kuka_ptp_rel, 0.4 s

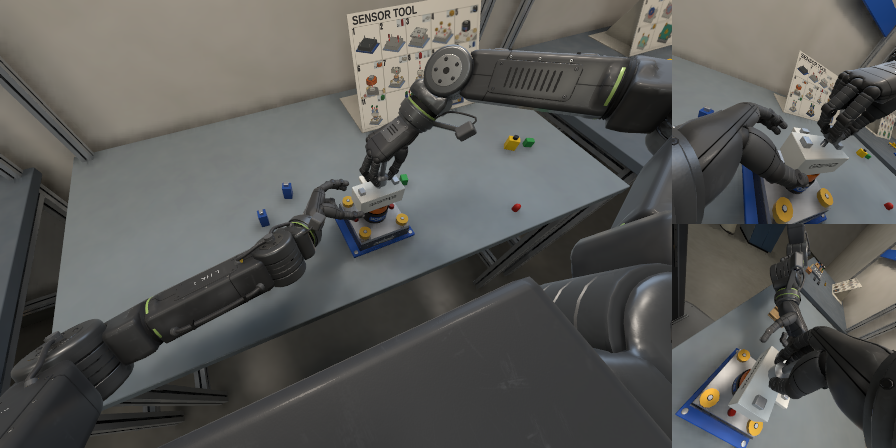R joints 103 73 -112 109 124 -60 -66, 426 -257 170, 0 0 -100, 1 100 0, 17, tips 13 24 105, 20 53 105, 4 54 105, -9 36 47, -18 35 42. L joints 44 16 -83 106 -11 -39 138, 429 -192 129, 0 -94 -34, -100 0 0, 66, tips 13 0 105, 20 -78 105, 5 -79 105, -8 -34 55, -18 -33 50. Torso joints 747. Base. Head -23 57. Camera 118 -29 583, 50 -21 -84, -39 -92 0

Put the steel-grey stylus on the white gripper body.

R: PTP_REL {A1 0.02, A2 -0.04, A3 0.01, A4 0.06, A5 -0.05, A6 0.03, A7 0.12}
R: GRIP(1.9)
L: PTP_REL {A1 -1.16, A2 -3.15, A3 0.34, A4 -3.42, A5 -1.11, A6 0.54, A7 -0.47}
